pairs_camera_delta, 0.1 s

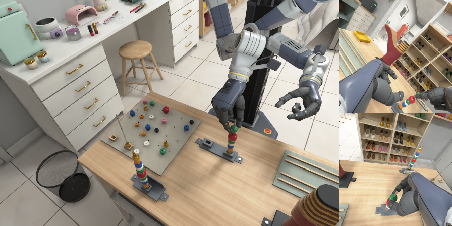R 191 40 641, 28 86 42, -85 43 -31, 8, tips 16 31 124, 16 63 125, 7 45 64, -10 42 57, -22 41 52. L 346 -8 641, -91 41 -4, -32 -65 68, 21, tips 15 -21 125, 15 -72 125, 6 -44 74, -10 -40 66, -22 -39 60. Base. Camera 652, -9 -70 -71

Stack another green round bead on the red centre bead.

R: position x=+1 y=+9 z=+9 rotation rx=-0.1 ry=+0.0 rz=+0.0 grip=-8 thumb thumb_x=+0 thumb_y=+6 thumb_z=-1 index index_x=+0 index_y=-5 index_z=-1 middle middle_x=+0 middle_y=+0 middle_z=+0 ring ring_x=+0 ring_y=+0 ring_z=+0 little little_x=+0 little_y=+0 little_z=+0 | L: position x=+0 y=+0 z=+0 rotation rx=+0.0 ry=+0.0 rz=+0.0 grip=+1 thumb thumb_x=+0 thumb_y=+0 thumb_z=+0 index index_x=+0 index_y=+0 index_z=+0 middle middle_x=+0 middle_y=+0 middle_z=-1 little little_x=+0 little_y=+0 little_z=+0 | base forward=+0 left=+0 turn_left=+0.0
